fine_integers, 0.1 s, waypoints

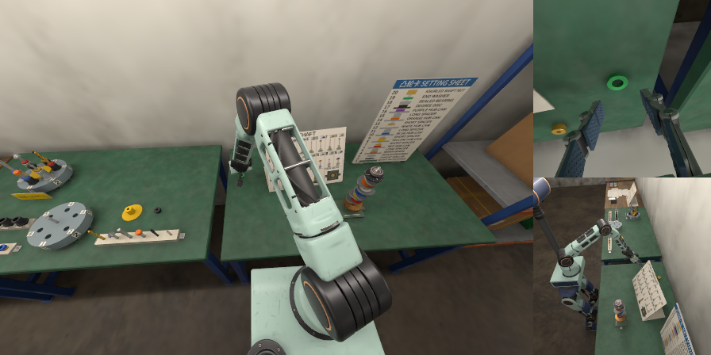R 640 239 73, 56 13 -82, -22 98 0, 58. Base. Camera -5 131 805, 63 -4 -78, -6 -100 0
64029,23872,7271,-2777,25186,888,5775,0,0,0

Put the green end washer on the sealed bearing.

65027,23815,4271,-2785,25197,890,5778,-6,3,-1
